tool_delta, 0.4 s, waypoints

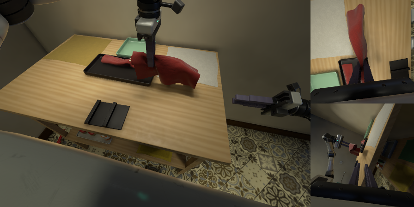R 336 388 299, -96 9 25, 14 97 19, 18. L -16 301 425, 0 100 0, -23 0 -97, 10. Base. Head 14 54. Camera 422, 0 81 58, 100 0 0

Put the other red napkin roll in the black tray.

R500500500 L342461497500500500495 B500500500
